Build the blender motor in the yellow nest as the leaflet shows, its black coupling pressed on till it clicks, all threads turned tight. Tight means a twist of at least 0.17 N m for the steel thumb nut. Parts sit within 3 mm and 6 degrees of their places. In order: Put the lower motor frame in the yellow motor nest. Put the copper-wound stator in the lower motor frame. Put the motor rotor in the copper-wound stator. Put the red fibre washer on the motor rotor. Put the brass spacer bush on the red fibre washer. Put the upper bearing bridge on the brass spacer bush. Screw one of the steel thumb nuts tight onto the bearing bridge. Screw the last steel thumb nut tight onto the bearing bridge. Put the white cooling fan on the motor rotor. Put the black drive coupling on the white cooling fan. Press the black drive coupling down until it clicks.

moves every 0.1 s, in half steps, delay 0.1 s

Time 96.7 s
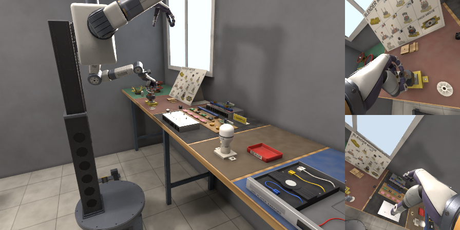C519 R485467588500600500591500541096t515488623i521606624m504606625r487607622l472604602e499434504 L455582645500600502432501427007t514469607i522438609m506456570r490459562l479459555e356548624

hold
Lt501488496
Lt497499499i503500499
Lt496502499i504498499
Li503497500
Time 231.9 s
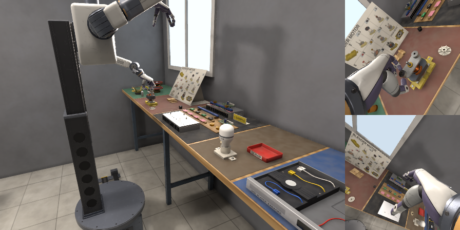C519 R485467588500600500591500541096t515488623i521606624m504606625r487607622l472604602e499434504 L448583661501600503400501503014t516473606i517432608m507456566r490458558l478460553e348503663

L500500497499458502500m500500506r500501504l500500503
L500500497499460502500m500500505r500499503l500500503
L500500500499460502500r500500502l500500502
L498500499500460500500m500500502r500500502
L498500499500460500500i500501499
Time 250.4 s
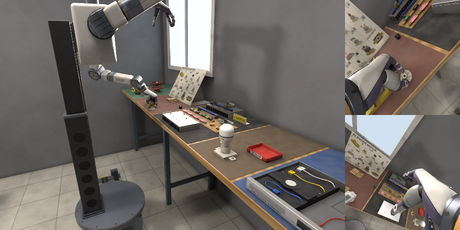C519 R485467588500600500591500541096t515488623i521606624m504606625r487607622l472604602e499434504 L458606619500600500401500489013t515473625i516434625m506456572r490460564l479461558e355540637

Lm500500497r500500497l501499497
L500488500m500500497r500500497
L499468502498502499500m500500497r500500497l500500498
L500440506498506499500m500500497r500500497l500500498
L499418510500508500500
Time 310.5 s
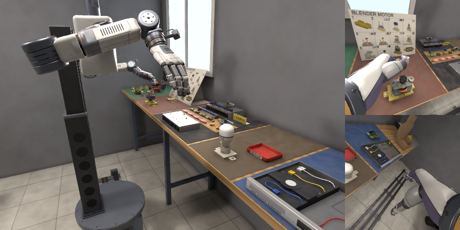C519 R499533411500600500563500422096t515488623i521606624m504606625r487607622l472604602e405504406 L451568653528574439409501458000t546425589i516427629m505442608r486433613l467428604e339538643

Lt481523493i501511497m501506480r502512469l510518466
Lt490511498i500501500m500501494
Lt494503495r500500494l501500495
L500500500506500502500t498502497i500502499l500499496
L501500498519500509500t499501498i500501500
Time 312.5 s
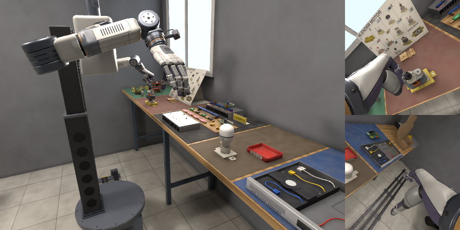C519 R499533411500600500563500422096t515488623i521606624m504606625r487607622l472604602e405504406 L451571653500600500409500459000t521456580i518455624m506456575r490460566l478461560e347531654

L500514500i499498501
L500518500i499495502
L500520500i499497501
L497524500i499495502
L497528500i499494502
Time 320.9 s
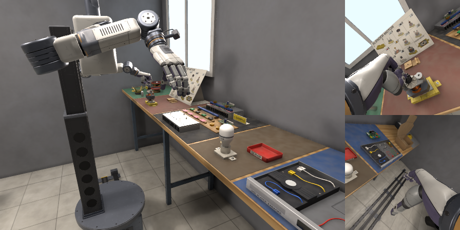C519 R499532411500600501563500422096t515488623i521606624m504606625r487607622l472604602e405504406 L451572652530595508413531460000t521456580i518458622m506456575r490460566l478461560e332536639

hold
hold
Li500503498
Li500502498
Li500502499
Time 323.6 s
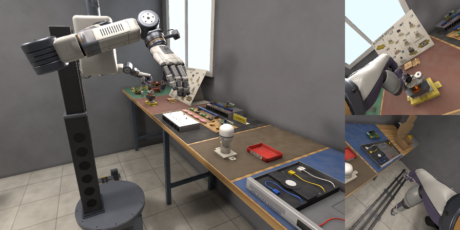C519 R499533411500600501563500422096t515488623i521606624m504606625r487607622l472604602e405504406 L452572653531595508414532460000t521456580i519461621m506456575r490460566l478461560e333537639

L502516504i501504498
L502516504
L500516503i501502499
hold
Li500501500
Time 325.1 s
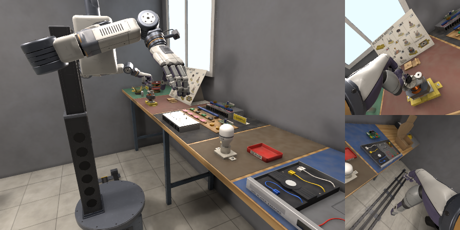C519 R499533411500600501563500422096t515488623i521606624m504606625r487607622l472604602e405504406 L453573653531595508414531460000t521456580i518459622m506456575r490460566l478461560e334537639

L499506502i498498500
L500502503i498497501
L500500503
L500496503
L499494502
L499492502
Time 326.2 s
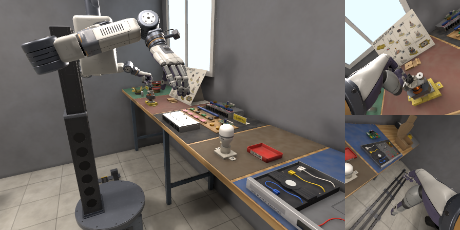C519 R499532411500600500563500422096t515488623i521606624m504606625r487607622l472604602e405504406 L452571654530595507414530460000t521456580i518456623m506456575r490460566l478461560e333536640

Li499497501
Li500498501
hold
L500500500i500499500
Li499498501
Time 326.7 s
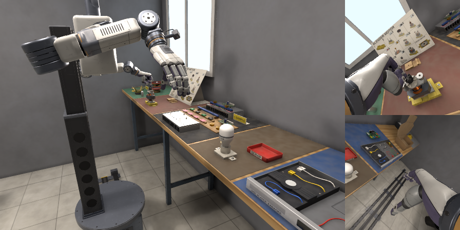C519 R499532411500600500563500422096t515488623i521606624m504606625r487607622l472604602e405504406 L452571654530595507414531460000t521456580i518453624m506456575r490460566l478461560e334536640

L500488500i500499500
L502470501
L495450512498502506500
L484442531497504516500i500502500
L473438549495506524500
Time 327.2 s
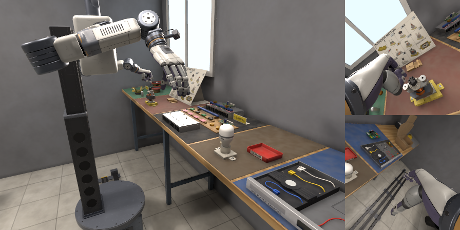C519 R499533411500600500563500422096t515488623i521606624m504606625r487607622l472604602e405504406 L452565655528596506413528460000t521456580i518452624m506456575r490460566l478461560e334534643

L464440562493508529500i500501500
L464446562493508529500i500499501
L467452559496508526500
L472464547496506520500
L477472538495504517500
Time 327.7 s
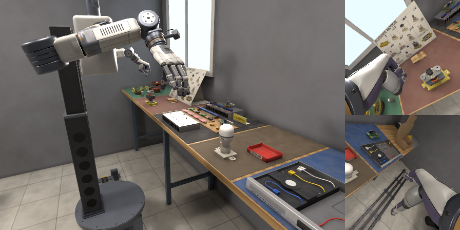C519 R499533411500600500563500422096t515488623i521606624m504606625r487607622l472604602e405504406 L443552668507600502406507465000t521456580i518453624m506456575r490460566l478461560e334512656

L483482525498502511500
L494490513500502506500
hold
hold
hold
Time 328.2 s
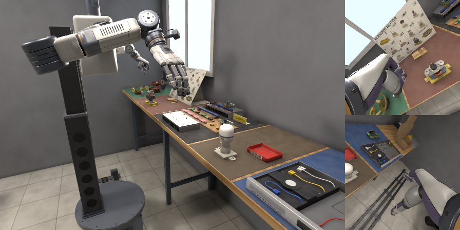C519 R499533411500600500563500422096t515488623i521606624m504606625r487607622l472604602e405504406 L440549673500600500406500467000t521456580i518453624m506456575r490460566l478461560e335509658

Lt500500502i499496501
Lt499501516i498481504m500499511r500501505l500501501
Lt497517537i499462504m499487533r500499525l501503514
Lt495546541i501452501m498457547r498472550l499490538
Lt495550525i504458497m499443536r498445548l494457546
Lt497538505i502474495m500460515r498438525l494436526
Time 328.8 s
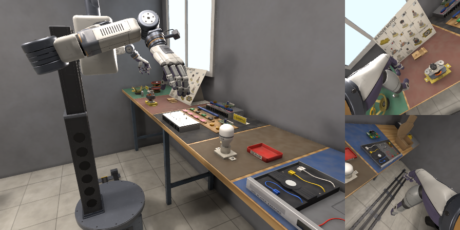C519 R499533411500600500563500422096t515488623i521606624m504606625r487607622l472604602e405504406 L440549673500600500406500467049t517485625i517412628m504430619r488447609l477459590e335509658

Lt499518497i503488497m500477501r500465505l496448502
Lm500490499r500483498l499474492
Lr500493499
Lm500497500r500495499
hold
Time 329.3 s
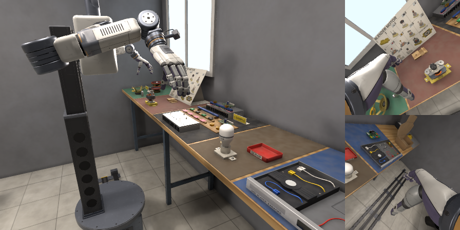C519 R499533411500600500563500422096t515488623i521606624m504606625r487607622l472604602e405504406 L440549673500600500406500467096t515512623i521394624m504395625r487394622l473398603e335509658

hold
hold
hold
hold
hold
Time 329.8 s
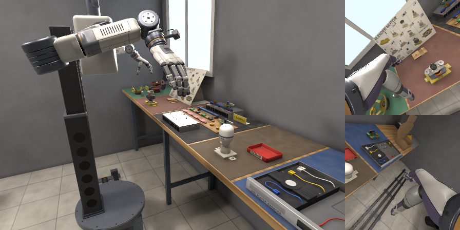C519 R499533411500600500563500422096t515488623i521606624m504606625r487607622l472604602e405504406 L440549673500600500406500467096t515513623i521394624m504393625r487393622l473397603e335509658

hold
hold
hold
hold
hold
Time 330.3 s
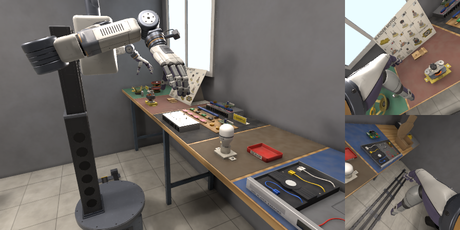C519 R499533411500600500563500422096t515488623i521606624m504606625r487607622l472604602e405504406 L440549673500600500406500467096t515513623i521394624m504393625r487393622l473397603e335509658

done
